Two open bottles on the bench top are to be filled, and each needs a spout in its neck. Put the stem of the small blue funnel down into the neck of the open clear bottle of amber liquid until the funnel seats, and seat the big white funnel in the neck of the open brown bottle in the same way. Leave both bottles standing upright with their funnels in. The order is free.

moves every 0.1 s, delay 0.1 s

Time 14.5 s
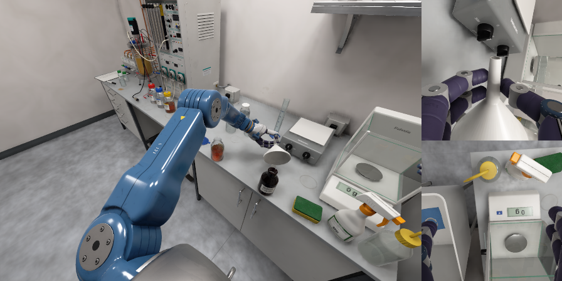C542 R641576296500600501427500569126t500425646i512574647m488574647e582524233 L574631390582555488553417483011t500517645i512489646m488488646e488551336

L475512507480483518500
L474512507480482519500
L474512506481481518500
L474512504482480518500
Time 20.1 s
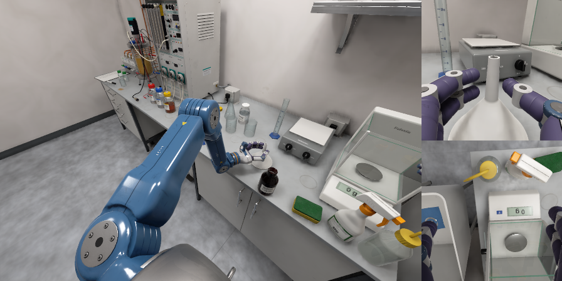C542 R641576296501600501427500569126t500425646i512574647m488574647e582523233 L562637385592502538538500408025t500520646i512479646m488479646e487559339

Lt500494500i500505500m500505500
Lt500494500i500505500m500505500
Lt500494500i500505500m500505500
Lt500498499i500501500m500501500
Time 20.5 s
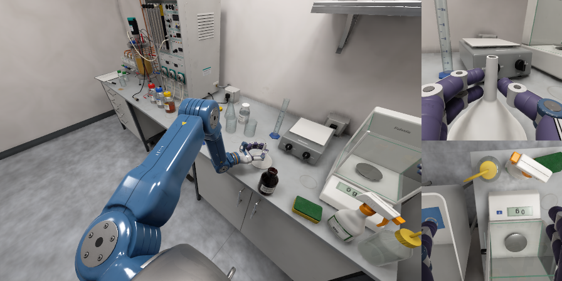C542 R641576295501600501427500569126t500425646i512574647m488574647e582523233 L562637385592502539539500408015t500515646i512484647m488483647e487559339

Lt500492496i500505498m500506498
Lt500486493i500510496m500511495
Lt500482491i500513494m500514494
Lt500483492i500513495
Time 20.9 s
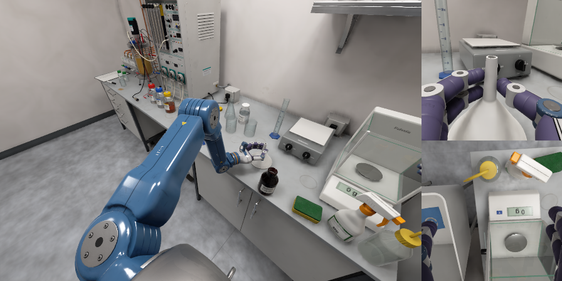C542 R641576295501600501427500569126t500425646i512574647m488574647e582523233 L562637385592502539539500408012t500513645i512484646m488484647e487559339

Lm500514495
hold
hold
L498499499
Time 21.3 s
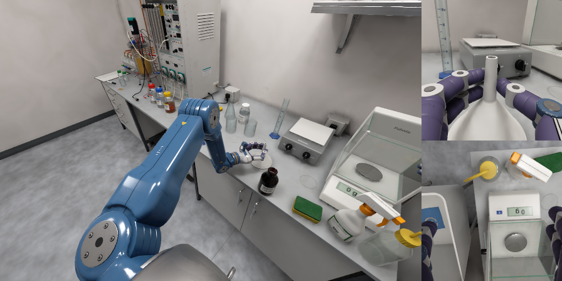C542 R641576295501600501427500569126t500425646i512574647m488574647e582523233 L562637385592502539539500408012t500513645i512485646m488484647e487559339

L497499499
hold
hold
L499491499
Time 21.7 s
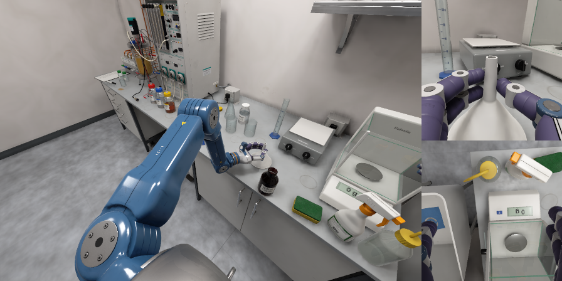C542 R641576295501600501427500569126t500425646i512574647m488574647e582523233 L562637385592502539539500408012t500513645i512485646m488484647e487559339

L500482498499501501500
L503477494496506506500
L506477491494510512500
L507481489493513517500
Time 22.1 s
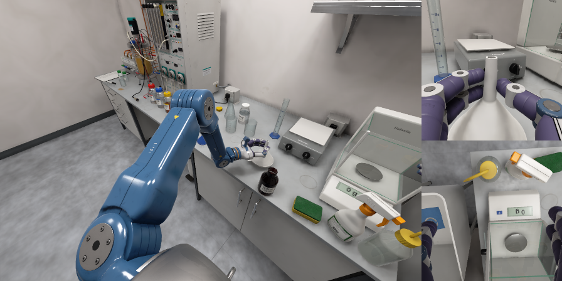C542 R641576295501600501427500569126t500425646i512574647m488574647e582523233 L564630384594509533533498406012t500513645i512485646m488484647e483552338

L507486487492515521500
L505491488493514523500
L503494490495512524500
L502496493498509523500
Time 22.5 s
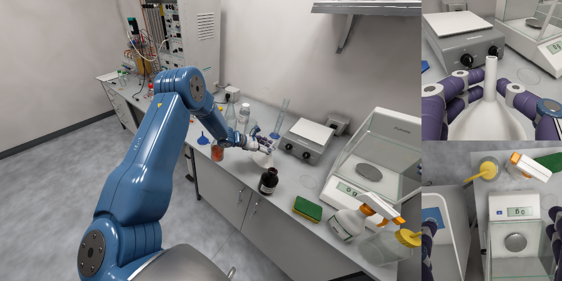C542 R641576295501600501427500569126t500425646i512574647m488574647e582523233 L567626378591541511514495401012t500513645i512485646m488484647e477538334

L501498494500508523500
L499499496502506521500
L498500499503505521500
L498501501504504521500
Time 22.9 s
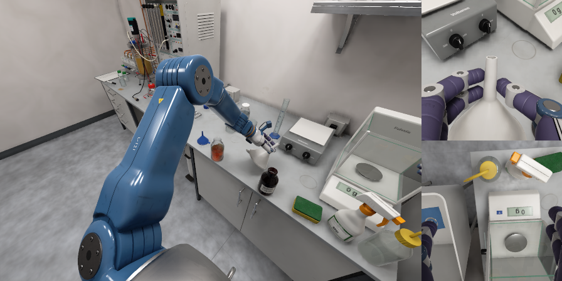C542 R641576296501600501427500569126t500425646i512574647m488574647e582523233 L568626377573568502504499400012t500513645i512485646m488484647e482530328

L498503502505504521500
L497505502506503522500
L495507503507502523500
L494509504508502525500
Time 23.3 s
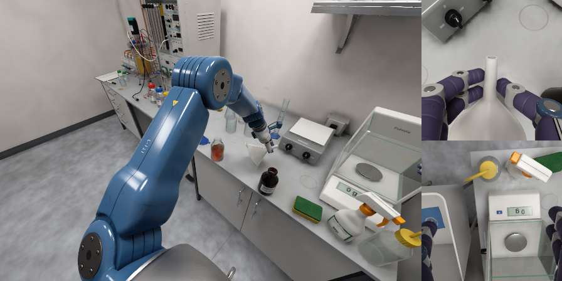C542 R641576296501600501427500569126t500425646i512574647m488574647e582523233 L567629378548588505498507400012t500513645i512485646m488484647e491529322

L492511505509501528500
L491513505510499529500
L491515505511497527500
L491515504511497525500t500485493i500513495m500515494
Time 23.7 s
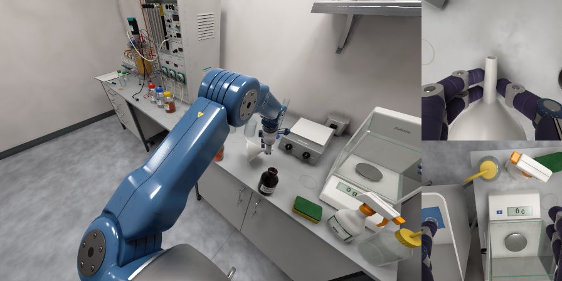C542 R641576296501600501427500569126t500425646i512574647m488574647e582523233 L563634382509598518492518402012t500513645i512485646m488484647e504534317

L491515502510497522500
L491516501510497519500
L490518500510497517500
L489520497509497515500
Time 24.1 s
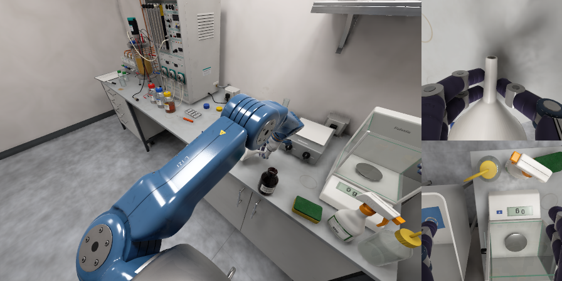C542 R641576296501600501427500569126t500425646i512574647m488574647e582523233 L560641384478592531488530405012t500513645i512485646m488484647e515547314

L490520496507497512500
L490519495505498509500
L491518494502499505500
L492516494501500503500
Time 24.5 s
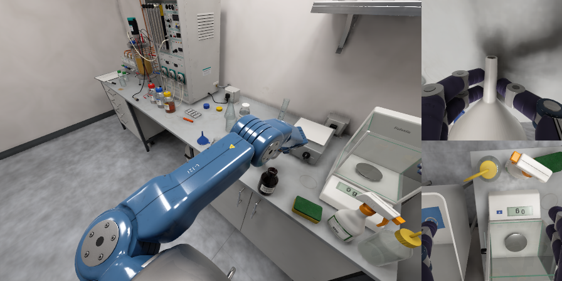C542 R641576296501600501427500569126t500425646i512574647m488574647e582523233 L557650385463584539487537408012t500513645i512485646m488484647e521559313

L492512494
hold
hold
hold
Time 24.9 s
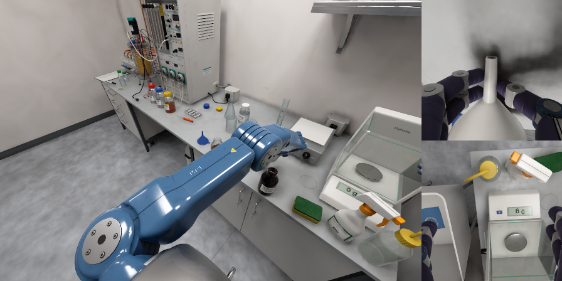C542 R641576296501600501427500569126t500425646i512574647m488574647e582523233 L558653385462584540487538408012t500513645i512485646m488484647e521564314

hold
L491503493t500488495i500510496m500511495
L491504493t500496499i500503499m500504499
L491504492t500501500i500499500m500499500
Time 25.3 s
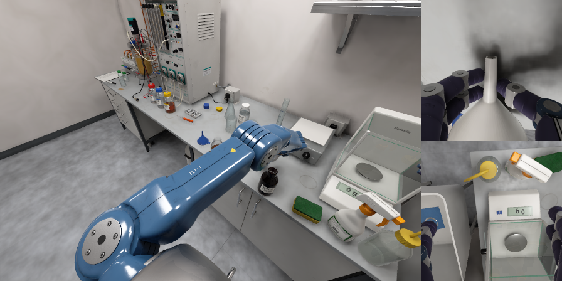C542 R641576295501600501427500569126t500425646i512574647m488574647e582523233 L558653385462584540487538408012t500513645i512485646m488484646e521564314

Lt500503500i500497500m500497500
hold
hold
Li500501500m500501500
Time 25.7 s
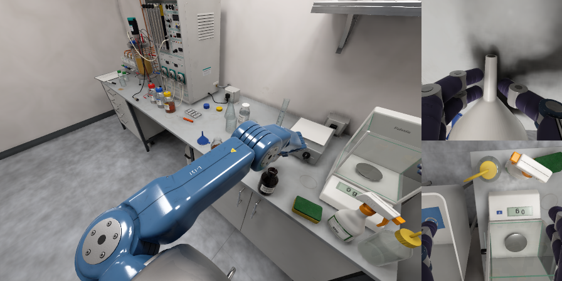C542 R641576296501600501427500569126t500425646i512574647m488574647e582523233 L558653385462584540487538408018t500516645i512482646m488481647e521564314

Lt500502500i500501500m500501500
hold
Lt500502500
L493499492t500509500i500492500m500493500
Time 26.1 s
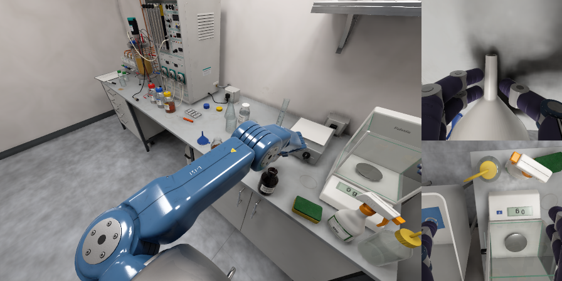C542 R641576295501600501427500569126t500425646i512574647m488574647e582523233 L558653385462584540487538408019t500518645i512483646m488482646e521564314

L497488489t500508500
L500476486497501501500
L499467485493505500500
L496463489487511499500
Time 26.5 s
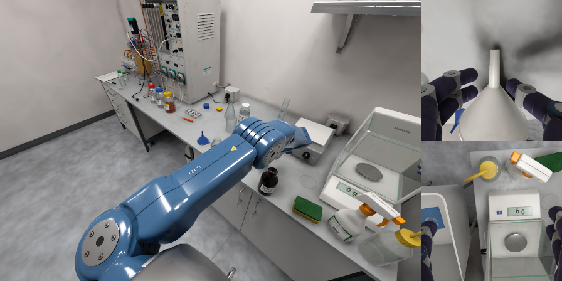C542 R641576295501600501427500569126t500425646i512574647m488574647e582523233 L560645383463585539486536408033t500526645i512475646m488476647e522560312

L491468496481517498500
L488474503479521495500
L488482507480524492500
L489486509482525489500
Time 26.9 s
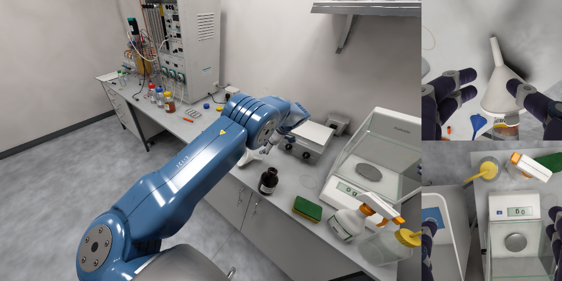C542 R641576295501600501427500569126t500425646i512574647m488574647e582523233 L560631384479595524462514408034t500526645i512475646m488475647e515546314

L489487511483525486500
L486488511485524484500
L481490511487523481500
L475492510488521479500
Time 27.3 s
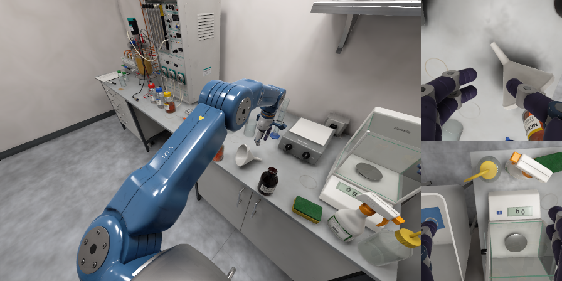C542 R641576295501600501427500569126t500425646i512574647m488574647e582523233 L557625390506600504434507426034t500526645i512475646m488475647e503542323

L468494508490519478500
L463498505491517478500
L463501504493514479500
L466504504496511481500
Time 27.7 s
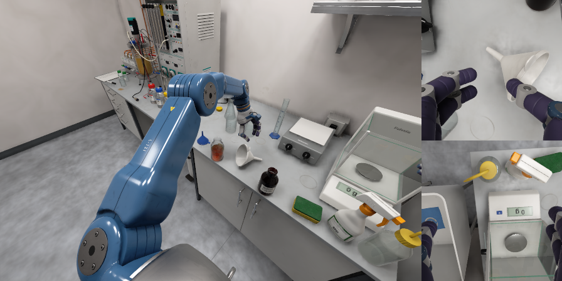C542 R641576295501600501427500569126t500425646i512574647m488574647e582523233 L545623394538591483420523444034t500526645i512475646m488475647e485540333

L470508502498509484500
L479511499498507488500
L493514496499503494500
L502512494
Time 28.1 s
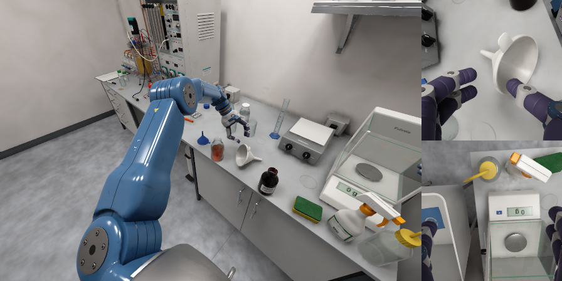C542 R641576295501600501427500569126t500425646i512574647m488574647e582523233 L536627395554580474421538453034t500526645i512475646m488475647e472545339

L502506495500500500500
hold
hold
hold
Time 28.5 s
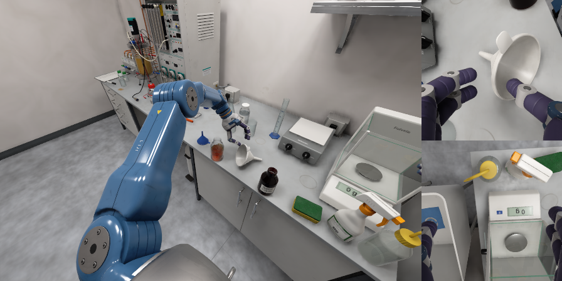C542 R641576296501600501427500569126t500425646i512574647m488574647e582523233 L537630394554580473420539453034t500526645i512475646m488475647e473547340

hold
hold
L498498497
L498498498
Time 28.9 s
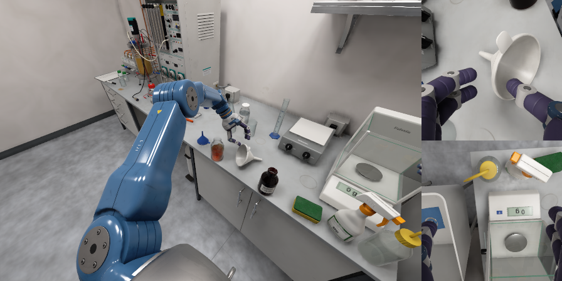C542 R641576296501600501427500569126t500425646i512574647m488574647e582523233 L537630394554580474420539453034t500526645i512475646m488475647e473547340

L498498498
hold
hold
L499503495501500499500t500497500i500503500m500503500
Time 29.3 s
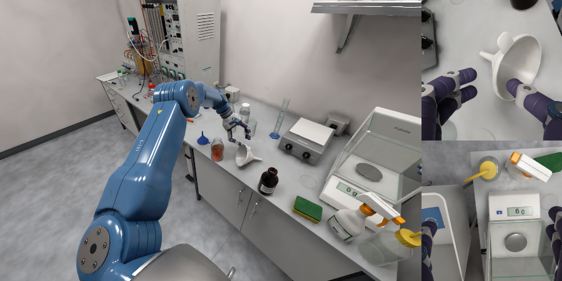C542 R641576296501600501427500569126t500425646i512574647m488574647e582523233 L538629394554580474420539453034t500526645i512475646m488475647e473547340

L502508492501501499500t500495500i500504500m500505500
L505511492501501499500i500504500
L507513493t500495500i500504500m500505500
L507513493t500495500i500504500m500505500
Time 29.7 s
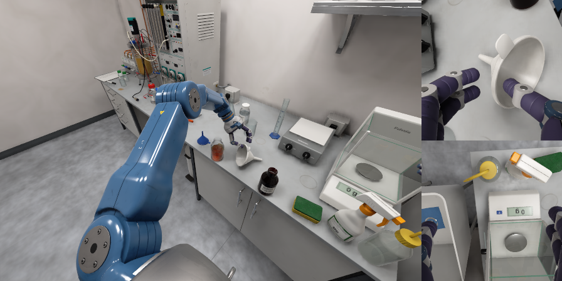C542 R641576296501600501427500569126t500425646i512574647m488574647e582523233 L541634392555579474420541455026t500522645i512478646m488479647e474548340

L505510494t500495500i500504500m500505500
Lt500495500i500504500m500505500
L498500497t500495500i500504500m500505500
Lt500495500i500504500m500505500
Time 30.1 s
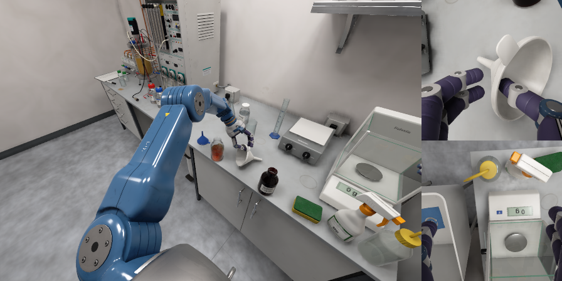C542 R641576296501600501427500569126t500425646i512574647m488574647e582523233 L543638391555579474420541455015t500516645i512483646m488485647e477550340

Lt500495500i500504500m500505500
Lt500495500i500504500m500505500
Lt500495500i500504500m500505500
Lt500495500i500504500m500505500
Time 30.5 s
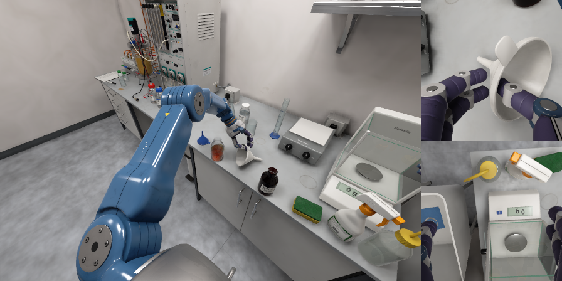C542 R641576295501600501427500569126t500425646i512574647m488574647e582523233 L543638391555579474420541455004t500510645i512487646m488490647e477550340

Lt500499500i500499500m500501500
Lt500495498i500503499m500504498
Lt500490495i500507497m500508496
Lt500487493i500510496m500510495
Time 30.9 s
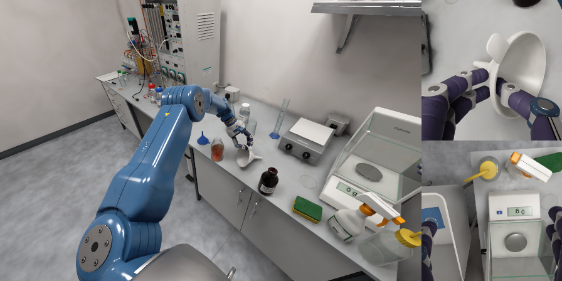C542 R641576295501600501427500569126t500425646i512574647m488574647e582523233 L543638391555579474420541455000t500508646i512489646m488492647e477550340

hold
L497497498t500487493i500509496m500511495
L497490498
L498482498499499501500t500488494
